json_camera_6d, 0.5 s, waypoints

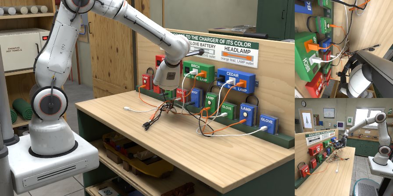R 87 -107 1585, -16 -19 97, -5 98 18, 0, tips 25 51 154, 27 78 157, 9 64 89, -14 61 79, -31 59 72. Base. Camera 570, -2 -95 -30
{"arm": {"position": [0.087, -0.107, 1.585], "rotation": [0.985, 0.014, 0.170, -0.045, 0.982, 0.182], "gripper": 0.000, "thumb": [0.025, 0.051, 0.154], "index": [0.027, 0.078, 0.157], "middle": [0.009, 0.064, 0.089], "ring": [-0.014, 0.061, 0.079], "little": [-0.031, 0.059, 0.072]}, "base": [0.000, 0.000, 0.000]}

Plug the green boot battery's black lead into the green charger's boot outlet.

{"arm": {"position": [0.118, -0.121, 1.609], "rotation": [0.982, 0.005, 0.187, -0.048, 0.972, 0.230], "gripper": 0.000, "thumb": [0.027, 0.073, 0.143], "index": [0.031, 0.055, 0.142], "middle": [0.009, 0.064, 0.089], "ring": [-0.014, 0.061, 0.079], "little": [-0.030, 0.059, 0.073]}, "base": [0.000, 0.000, 0.000]}
